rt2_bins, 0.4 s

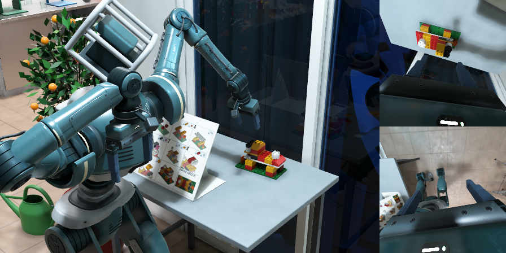R 279 -198 436, 0 0 -100, 1 -100 0, 110. L 185 596 220, 4 38 -92, -100 7 -1, 70. Base. Camera 963 -962 988, -51 76 -41, 83 55 -3

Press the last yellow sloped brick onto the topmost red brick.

1 128 128 128 128 128 128 0 128 128 128 128 128 128 92 128 128 128
